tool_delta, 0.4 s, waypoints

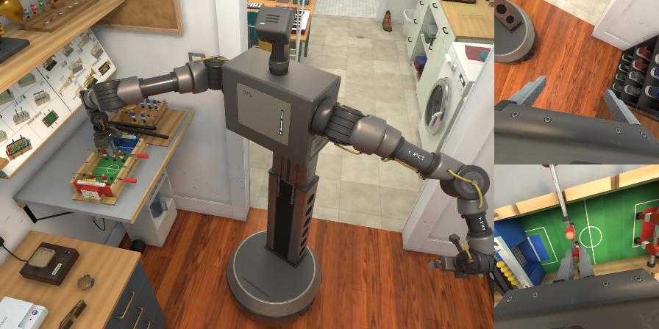R -629 1041 1164, 0 100 0, -17 0 -98, 11. L 717 1171 656, 12 90 42, 99 -9 -10, 110. Base. Camera 2074, -1 70 72, 100 2 0

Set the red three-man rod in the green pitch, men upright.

R499500510500501500489 L500501500
